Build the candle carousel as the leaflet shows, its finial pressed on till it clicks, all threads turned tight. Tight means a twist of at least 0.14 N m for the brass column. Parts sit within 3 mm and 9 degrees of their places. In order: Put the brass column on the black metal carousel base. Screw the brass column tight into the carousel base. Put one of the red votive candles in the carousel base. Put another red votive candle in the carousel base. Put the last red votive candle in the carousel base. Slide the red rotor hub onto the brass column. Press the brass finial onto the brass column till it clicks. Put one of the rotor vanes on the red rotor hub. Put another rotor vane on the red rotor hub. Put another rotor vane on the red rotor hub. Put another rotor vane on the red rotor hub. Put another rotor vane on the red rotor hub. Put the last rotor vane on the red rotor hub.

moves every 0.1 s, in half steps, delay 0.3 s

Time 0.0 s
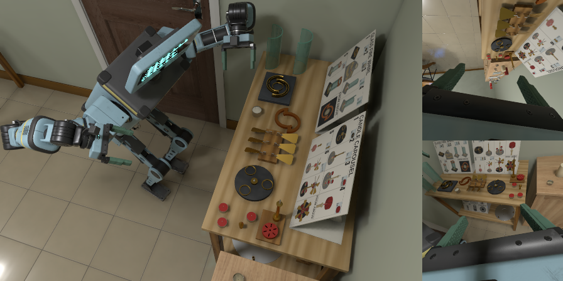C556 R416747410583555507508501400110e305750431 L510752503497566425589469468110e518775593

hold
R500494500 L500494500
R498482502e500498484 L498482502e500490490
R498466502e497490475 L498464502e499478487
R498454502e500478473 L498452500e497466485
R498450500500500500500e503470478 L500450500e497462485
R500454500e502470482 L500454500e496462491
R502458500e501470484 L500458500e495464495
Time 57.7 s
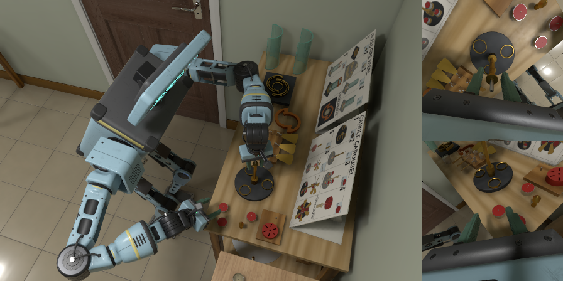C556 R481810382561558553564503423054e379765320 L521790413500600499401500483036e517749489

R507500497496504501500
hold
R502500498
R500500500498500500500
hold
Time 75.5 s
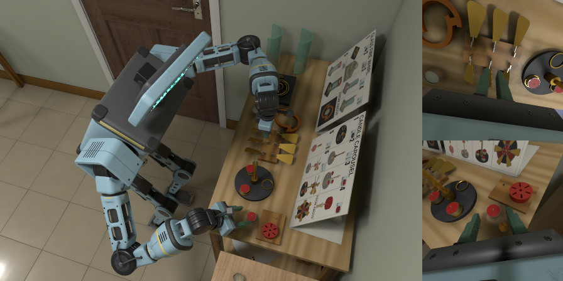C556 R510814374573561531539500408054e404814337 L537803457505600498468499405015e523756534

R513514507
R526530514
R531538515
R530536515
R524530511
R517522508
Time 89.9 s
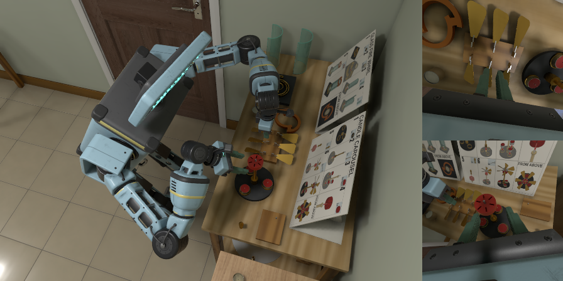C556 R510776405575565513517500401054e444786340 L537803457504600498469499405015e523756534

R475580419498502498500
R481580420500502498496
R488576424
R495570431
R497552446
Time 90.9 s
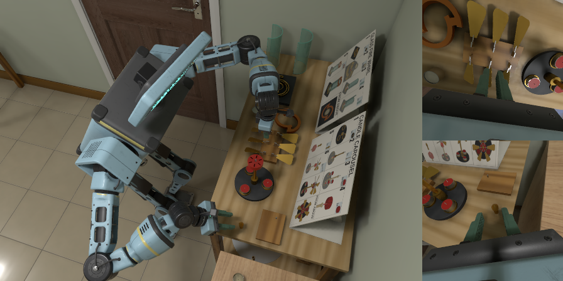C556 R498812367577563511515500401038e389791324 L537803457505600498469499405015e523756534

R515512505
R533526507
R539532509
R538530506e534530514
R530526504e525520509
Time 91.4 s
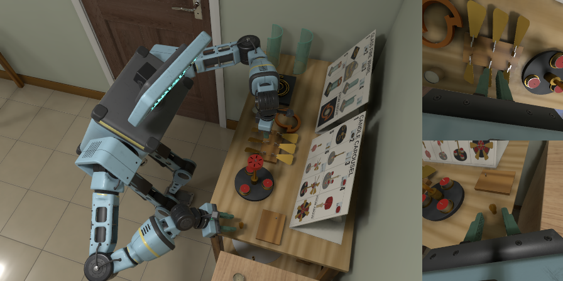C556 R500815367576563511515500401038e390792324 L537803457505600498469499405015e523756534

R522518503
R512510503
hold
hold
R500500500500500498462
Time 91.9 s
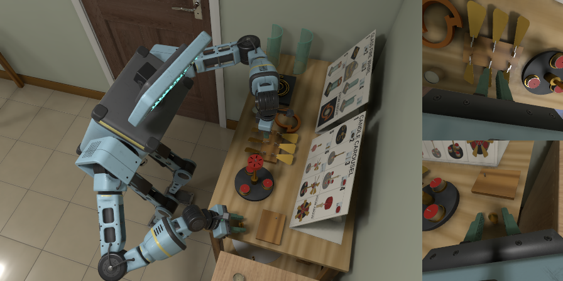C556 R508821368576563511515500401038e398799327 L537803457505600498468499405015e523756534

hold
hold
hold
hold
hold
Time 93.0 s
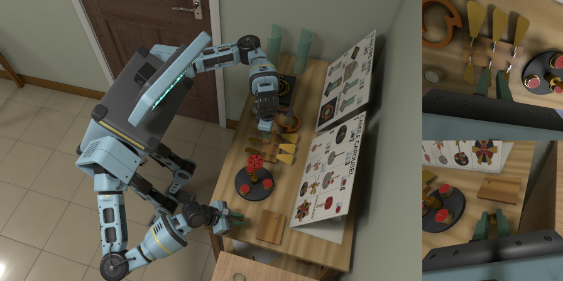C556 R508813371577563512516500401017e400799327 L537803457505600498469499405015e523756534

R505394581500482500500
R504400585500482500500
R505410589500484500500
R505426587500486500500
R505450573500490500500
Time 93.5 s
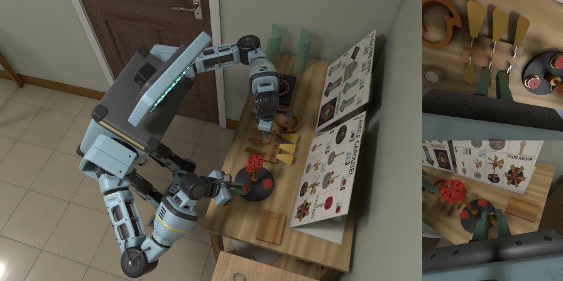C556 R509784390574563524531500405017e421791329 L537803457505600498469500405015e523756534

R503474552
R502490527
hold
hold
hold
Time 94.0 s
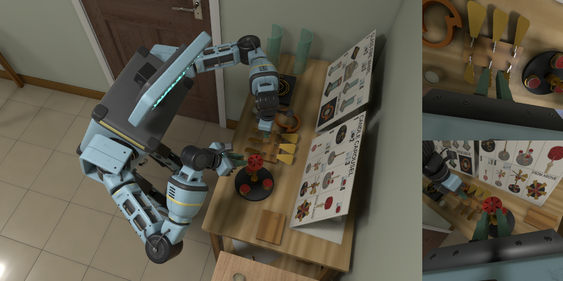C556 R511770409572563530539499408017e443782338 L537803457505600498469499405015e523756534

hold
R519502508
R540504515
R553506522
R553506522
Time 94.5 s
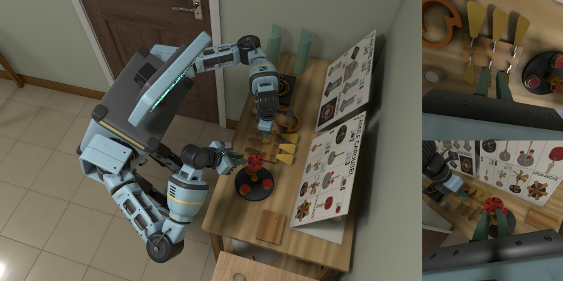C556 R511770409572563530539500408017e443782338 L537803457505600498468499405015e523756534

R539508517502500498500
R523508509
R510506502
hold
hold
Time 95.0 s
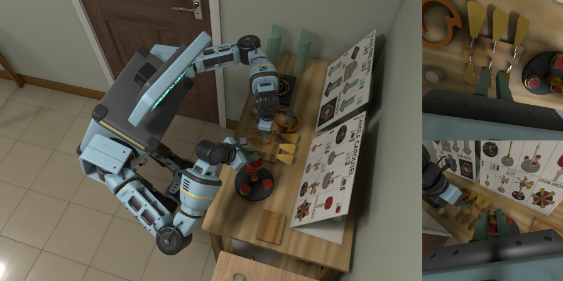C556 R523772414572563531539500408017e450782344 L537803457505600498469499405015e523756534

hold
R500502500
R500504502
R500508502
R500510500
R500510500
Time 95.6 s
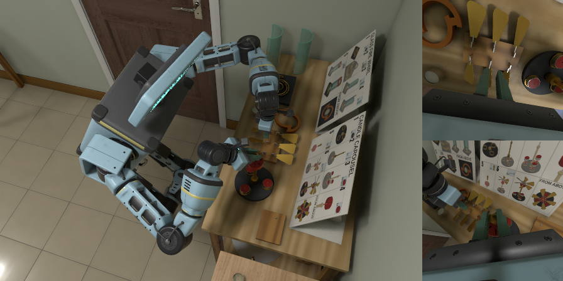C556 R524772414572562531539500408017e450783344 L537803457505600498468499405015e523756534

R500508500
R500506500
hold
hold
R500508500
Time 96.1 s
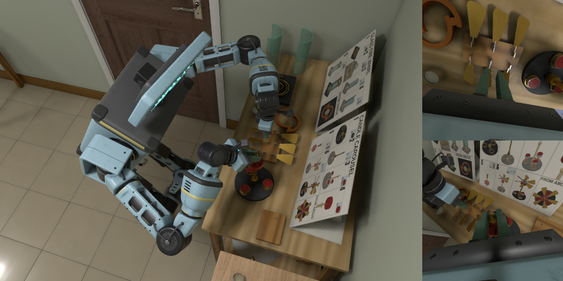C556 R524775414572562531539500408017e450784344 L537803457505600498469499405015e523756534

R500514500
R502520500
R502526500
R502530500
R502536500
hold
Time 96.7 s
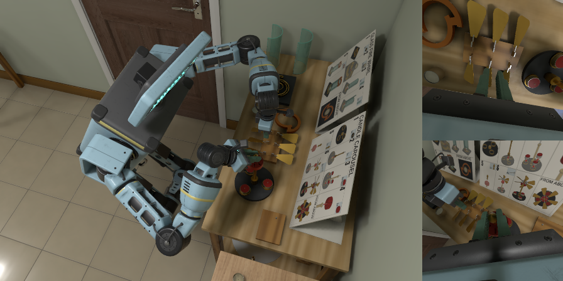C556 R523775414573561531539500408017e449785344 L537803457505600498469499405015e523756534

R502534500
hold
hold
R502520500
R500512500
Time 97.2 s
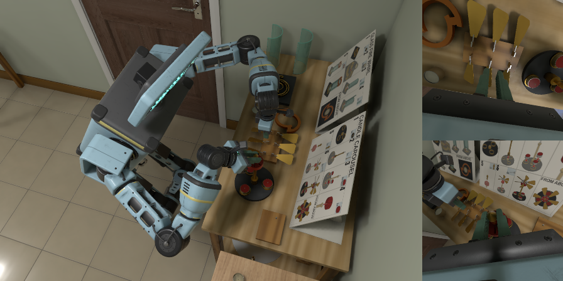C556 R524776414574560531539500408017e448787344 L537803457505600498469499405015e523756534

R500504500
R500498500
R500496500
hold
hold
hold
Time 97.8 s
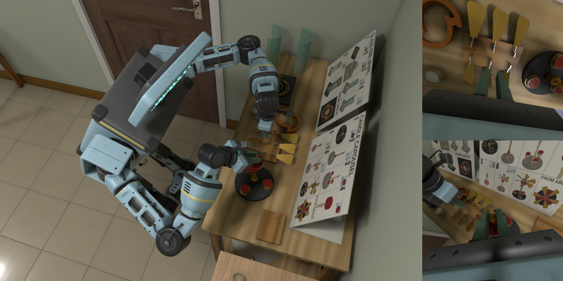C556 R524776414572562531539500408017e449786344 L537803457505600498469499405015e523756534

R500498500500500500513
hold
hold
hold
hold
hold
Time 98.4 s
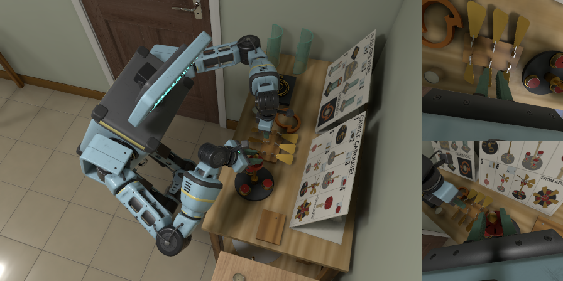C556 R524776414572562531539500408030e449785344 L537803457505600498469499405015e523756534

R479490491 L492508480
R458482476500500500504 L485518458
R441498452500506500500 L481532445
R433522430500510500506e418512443 L483542445
R432532407500514498500e389514435 L487542464
R436528390500518498505 L493534484
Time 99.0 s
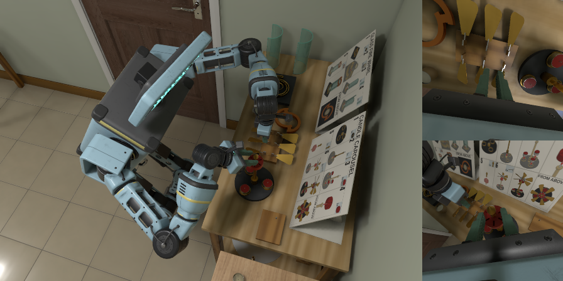C556 R518774411572562530539500408034e447785342 L535806451504600498468499405015e524757530

R453520377500520498500 L498520498
R473516371500520498505
R486528376500520498500
R491544392498518500500 L500500500
R490548424498512500500
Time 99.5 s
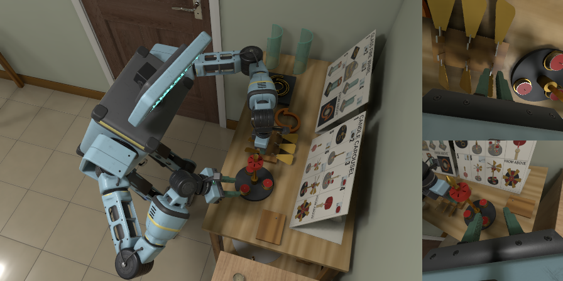C556 R502780383577561519524500403049e417787326 L533814445504600498469499405015e524761523

R489540459
R491522484
R497508495
hold
hold
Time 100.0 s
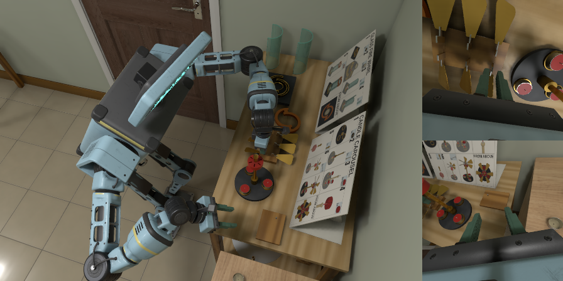C556 R499791362579560510513500401049e393785322 L533814445504600498468499405015e524761523

L504514501500500498500
L506526501
L504528501
L502522500
hold
hold
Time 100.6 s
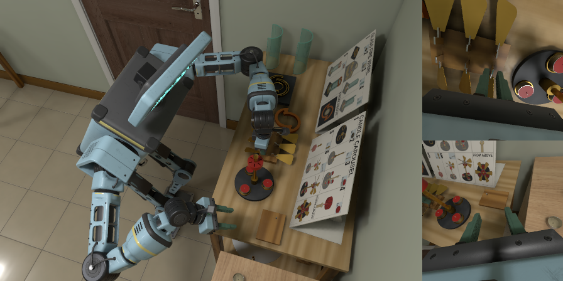C556 R499791362579560510513500401049e392785322 L533817445505600498468500405015e524763523

hold
L500500500502500500485
hold
hold
hold
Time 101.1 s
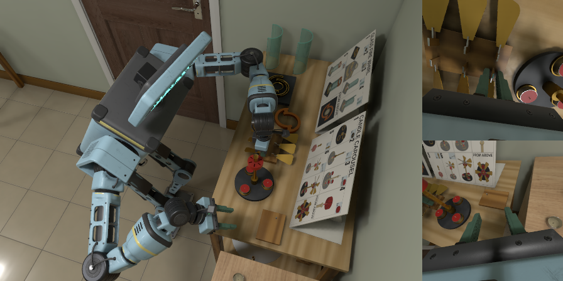C556 R499791362579560510513500401049e392785322 L534820445505600498469500405015e524764523

L500498500501500504500
L500494498503500513500
L502484498505500515500
L502472498
L500470500
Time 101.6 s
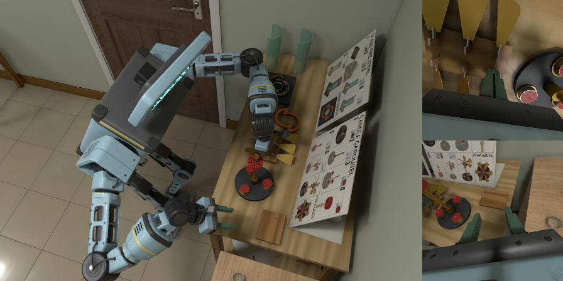C556 R499791362579560510513500401049e392785322 L534819445504600499469501405002e524764522

hold
hold
hold
L497470493500504500500
L495434485498510500500
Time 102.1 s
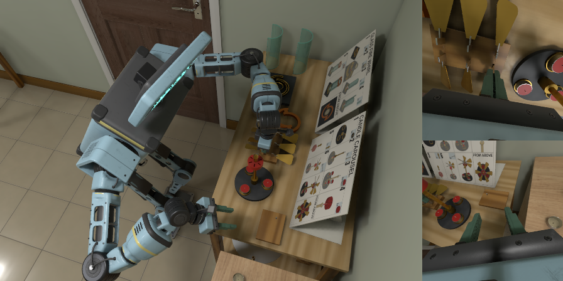C556 R499791362579560510513500401049e392785322 L534814445497600501468500405002e524762520

L488402471498522498500e496446472
L480388461500534498500e493438458
L476380452500538498500e487438446
L473384445498540500500e480428442
L472392443498538500500e473422439
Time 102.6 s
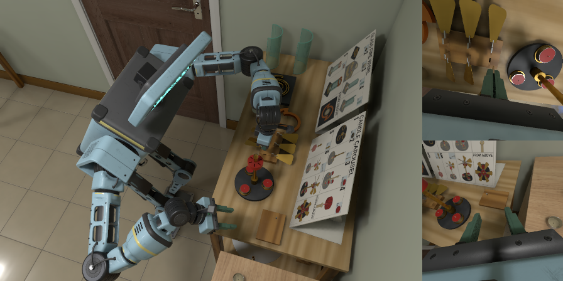C556 R499791362579560510513500401049e392785322 L533802442498600501461500408002e524756517

L470404440498534500500e466426439
L475434447498522500500e467438446
L480464459498510500500
L490484479500504500500
L497496493
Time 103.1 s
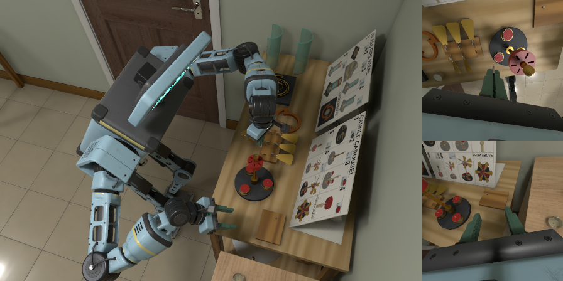C556 R499791362579560510513500401049e392785322 L525772427499600500431500427002e518737501

hold
hold
L483512486498500498500
L469524473
L471530473498502498500
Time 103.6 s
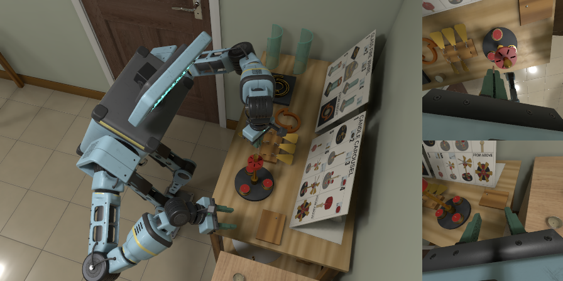C556 R499791362579560510513500401049e392785322 L523767422499600500428500431002e515732496

L485530484
L495518495
L498506500
hold
hold
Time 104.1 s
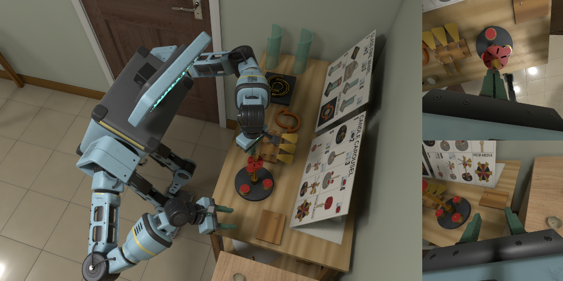C556 R499791362579560510513500401049e392785322 L518773417501600499427500431002e515734493

L500500500
L500504500
L500508500
L502510500
L502510500
L500510500
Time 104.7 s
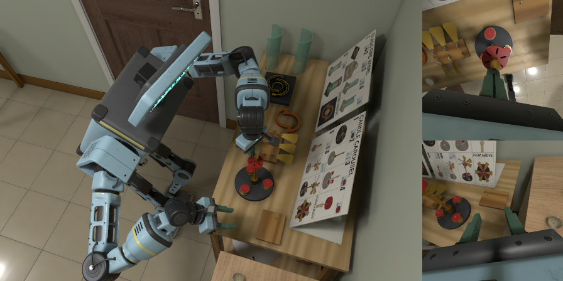C556 R499791362579560510513500401049e392785322 L517774417501600499427500431002e515735493

L500510500
L500510500
L500510500
hold
L500502500
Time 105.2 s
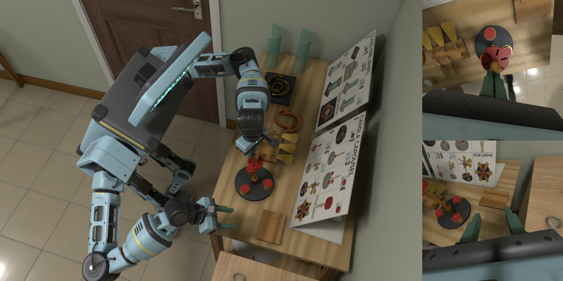C556 R499791362579560510513500401049e392785322 L517777417501600499427500431002e515736493

hold
hold
L500502500500500500510
L500502500500500500509
hold
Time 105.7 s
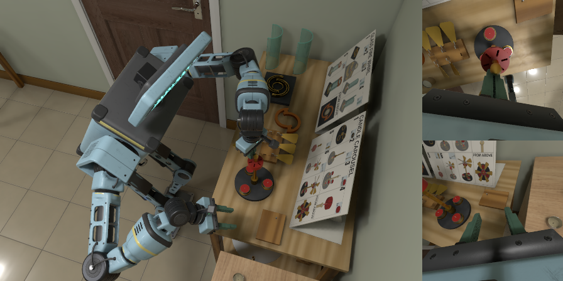C556 R499791362579560510513500401049e392785322 L517778417501600499427500431002e516737493

hold
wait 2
L500472502
L497442505500498500500
L492424525498492498500
L493428550498484498500e496458546
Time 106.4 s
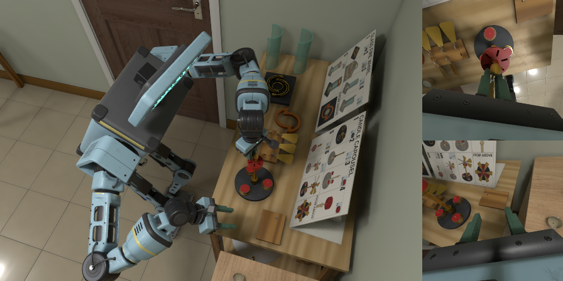C556 R499791362579560510513500401049e392785322 L517778417501600499427500431011e516737493

L511458578500478500500e508474575
L532502597500474500503e520502595
L548546599500470500500e525526602
L552572591498470500500
L552590581498470498500
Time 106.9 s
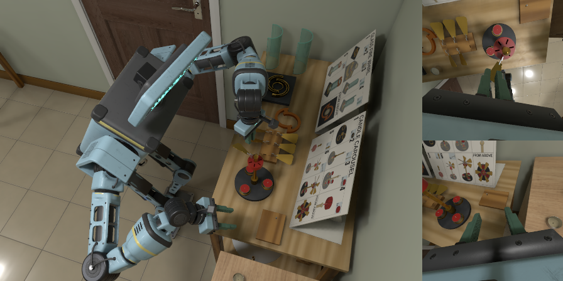C556 R499791362579560510513500401049e392785322 L518763430502600498437500423011e516729508

L550600572500470498500
L546610561500472498500
L540614550500476500500e507554551
L532614534500486500500e505548532
Re498494498 L522608519e504546517
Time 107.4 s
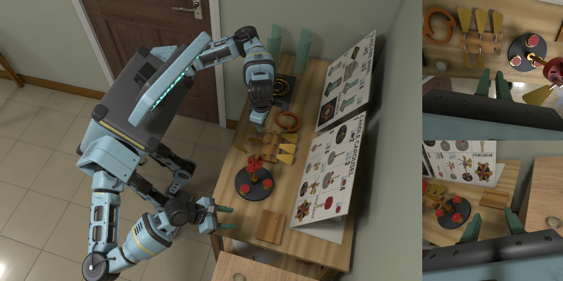C556 R499791362579560510513500401049e392785322 L530782451504600498458500409014e521739527

L509586506
L502554498
L499528496
hold
L500500500
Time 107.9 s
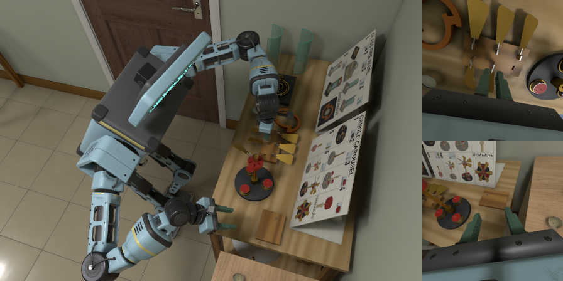C556 R499791362579560510513500401049e392784322 L538812458504600498469500405014e522754535

hold
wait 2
L500512500
L502526500500500498500
L502528500
L500520500
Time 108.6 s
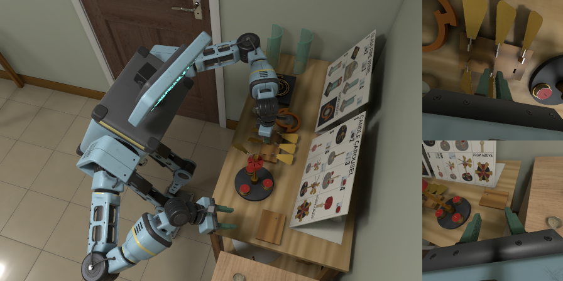C556 R499791362579560510513500401049e392784322 L538814458505600498469500405014e523754535

L498512500
hold
hold
L502500500500500500486
hold
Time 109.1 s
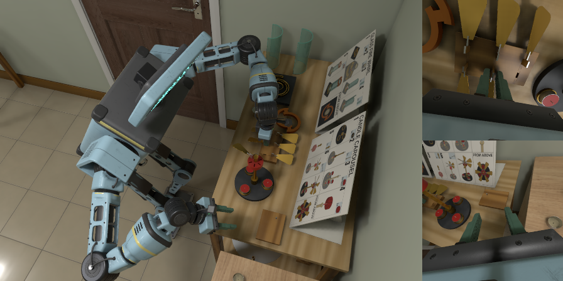C556 R499791362579560510513500401049e392784322 L538819458505600498469500405014e523757535

L500500500
hold
hold
L500496500502500509500
L502488498505500515500
L502476498503500513500
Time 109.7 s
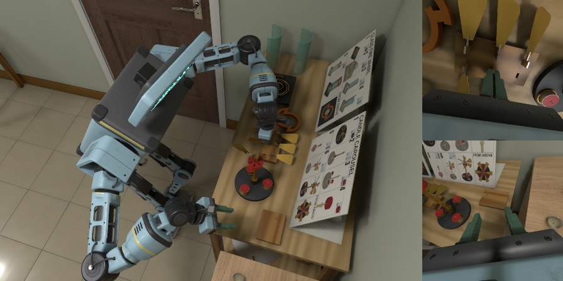C556 R499791362579560510513500401049e392784322 L538820458505600498469500405002e523757535

L500468500
L500476500
hold
hold
hold
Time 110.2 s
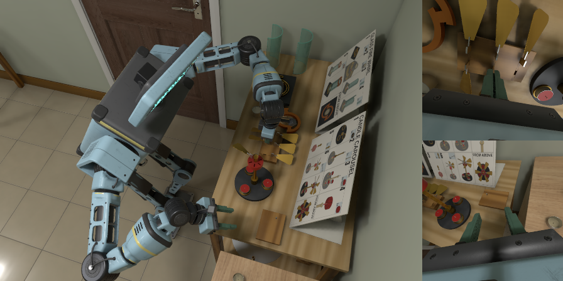C556 R499791362579560510513500401049e392784322 L538815458497600500469500405002e523756533

hold
L494472490500496500500
Re498500500 L487438477500492500500e498464479
L476408460500482498500e497448469
L468394448500470498500e494440454
L462392438500466498500
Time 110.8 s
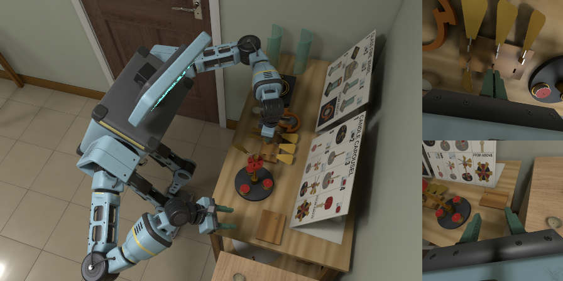C556 R499791362579560510513500401049e392784322 L538810457497600500471499404002e523752531

L460398432500464500500
L456402423500464500500
L451412417500466498500
L446428412498468498500e469448415
L447444413498470498500e465456417
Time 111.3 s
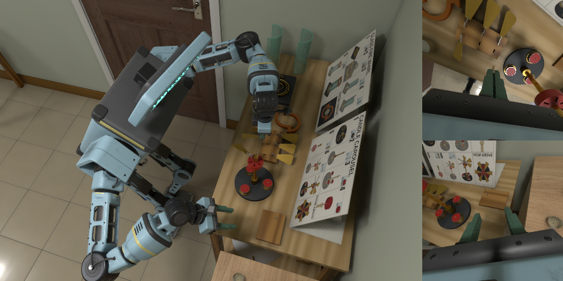C556 R499791362579560510513500401049e392784322 L529785443499600500495500400002e521739519

L458466429500480498500e468470430
L470486450500490500500e480490451
L485496474e491498477
hold
hold
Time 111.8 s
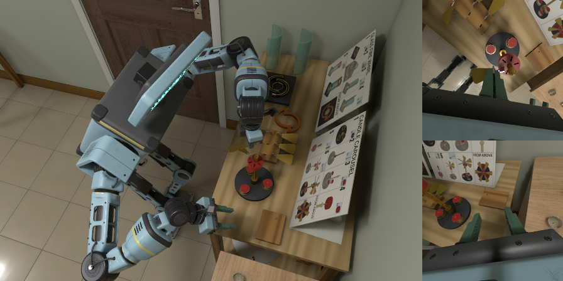C556 R499791362579560510513500401049e392784322 L516768422500600500522500402002e513727497

hold
L504514480500502500500
L508526463
L508532465
L506528481
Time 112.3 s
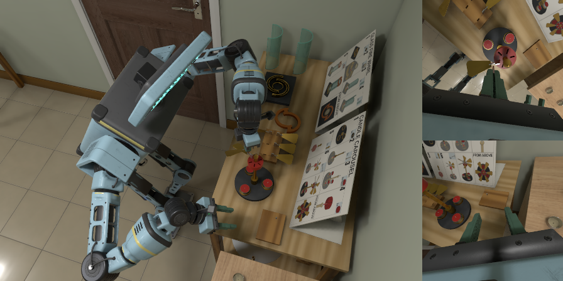C556 R499791362579560510513500401049e392784322 L514767418500600500524500403002e512728493

L503518495
hold
hold
hold
L500502500
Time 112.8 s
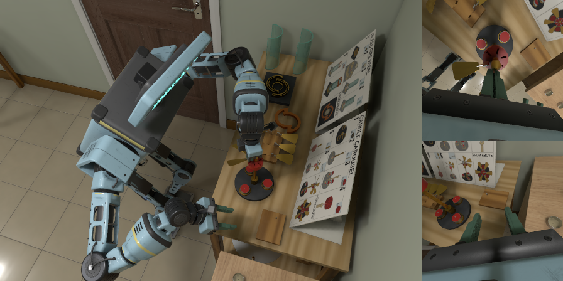C556 R499791362579560510513500401049e392784322 L516774412499600500523500403002e511731488

L498506498
L498510498
L498510500
L500510500498500500500
L500510500
L500510500
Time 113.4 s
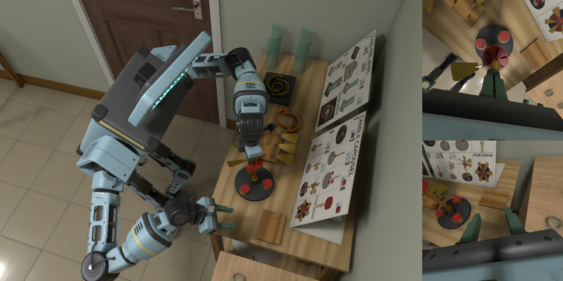C556 R499791362579560510513500401049e392784322 L516775412500600500523500403002e511732488

L500510500
L500510500
hold
hold
L500500500
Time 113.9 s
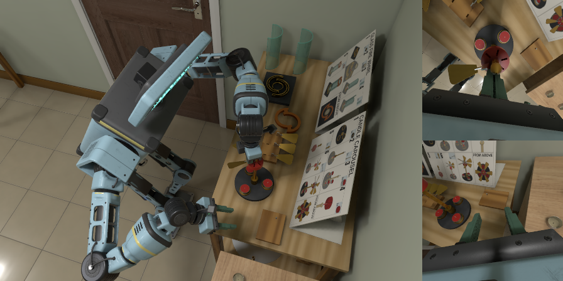C556 R499791362579560510513500401049e392784322 L516778412500600499523499403002e512733489

hold
hold
hold
L500500500500500500510
L500500500500500500509
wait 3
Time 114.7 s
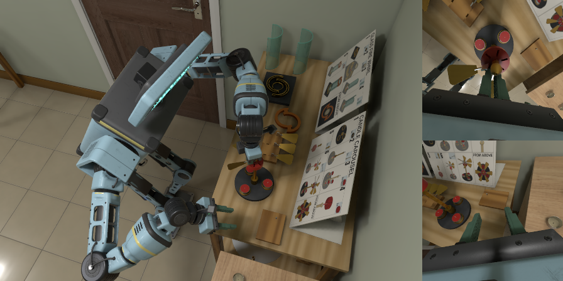C556 R499791362579560510513500401049e392784322 L516778412500600499523499403012e512733489

hold
L498478500
L489458502500502500500
L464450513500506498500
L441454528500508498500
L444462551500514498500
L462474571502518500500
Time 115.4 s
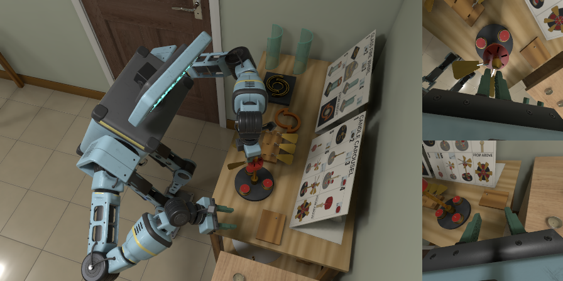C556 R499791362579560510513500401049e392784322 L512771413500600499521499402011e511729489

L497502589502522500500e522498585
L529526601500526498503
L552548599500526498500
L562558589500526498500
L566568580502526498500
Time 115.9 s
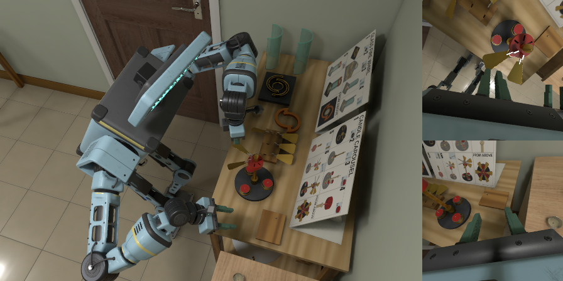C556 R499791362579560510513500401049e392784322 L505767430502600499506499400011e514726502

L567572576502528498500e513550579
L568576572500526498500e508552575
L567580566500524498500e503550568
L564584563500520498500
L561584558500512498500
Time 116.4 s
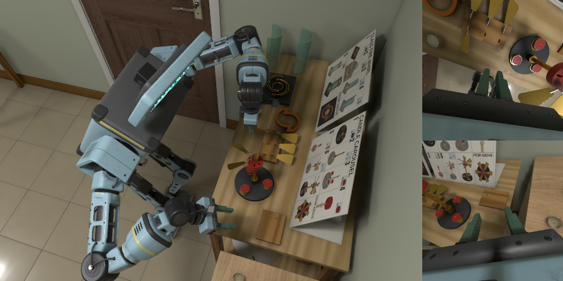C556 R499791362579560510513500401049e392784322 L522784452504600499481500402014e520738527

L556584553500506500500
L547576545
L532560532
L517542516
L507522506
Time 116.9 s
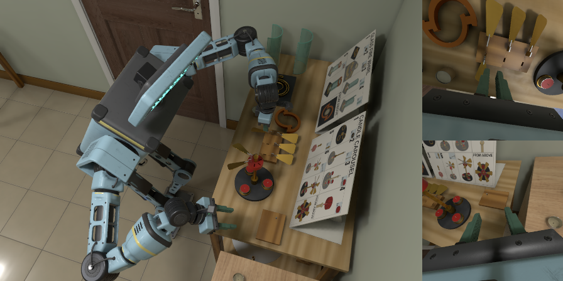C556 R499791362579560510513500401049e392784322 L539806468504600498469499405014e520752543

hold
hold
hold
L500514500500500498500
L500526500
L500528502
